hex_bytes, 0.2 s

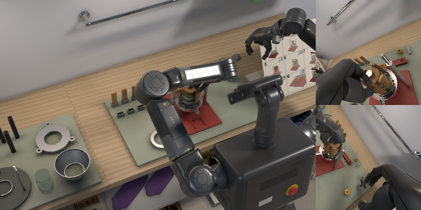R 382 1151 1311, 0 100 0, -82 0 58, 43, tips 15 18 124, 23 76 125, 6 76 125, -9 40 66, -21 39 59. L 153 1254 1223, -6 100 6, 77 8 -63, 0, tips 15 -39 125, 16 -57 126, 7 -45 65, -10 -42 58, -22 -41 53. Base. Camera 1434, -1 74 67, 100 1 0

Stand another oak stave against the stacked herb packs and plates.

8008008008008008008DB8008008008008008008008008008008008008008008008027FC848800800800FFF800800800800800800800800800800800800800800800800800800
